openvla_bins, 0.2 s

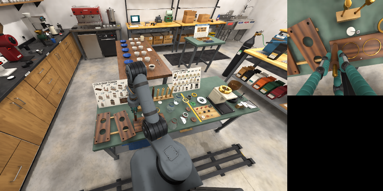R -82 157 904, 0 68 73, 70 -52 49, 25. Base. Camera 947, 0 -68 -73

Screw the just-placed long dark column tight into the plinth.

128 128 128 128 129 129 29 128 128 128
